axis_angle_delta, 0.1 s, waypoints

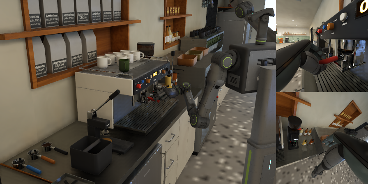R 699 8 883, 0 0 -100, 100 0 0, 114, tips 18 -13 147, 25 124 148, 5 125 149, -15 125 145, -33 123 122. L 398 576 213, 23 74 -64, 56 -63 -53, 15, tips 18 -39 147, 29 -72 149, 8 -71 149, -12 -52 66, -27 -50 61. Camera -1355 1319 892, 90 -31 -31, -32 -95 0

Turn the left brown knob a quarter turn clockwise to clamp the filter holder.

right position: 0.0 0.0 0.0; rotation: 0.69 -0.70 -0.17 0.1; thumb: 0.0 0.0 0.0
left position: 0.0 0.0 -0.1; rotation: -0.21 0.32 -0.92 0.4; gripper: 2.0; thumb: 0.0 0.3 0.0; index: 0.1 -0.3 0.0; middle: 0.0 -0.2 0.0; ring: 0.0 0.0 0.0; little: 0.1 0.0 0.0
